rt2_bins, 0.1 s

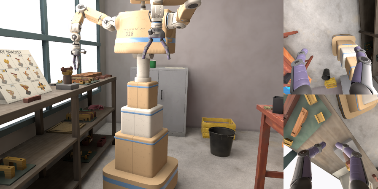R 155 -512 965, 2 1 -100, 45 89 2, 26, tips 0 -21 146, 0 21 146. L 410 273 1066, 0 0 -100, 0 -100 0, 126, tips 0 75 146, 0 -74 147. Base. Camera 1616 778 1078, -89 -43 -17, -44 90 1

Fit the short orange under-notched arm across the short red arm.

0 115 114 120 128 129 107 202 128 128 128 128 128 128 128 128 128 128 128 128 0 128 128 128 128 128 128 128 128 128
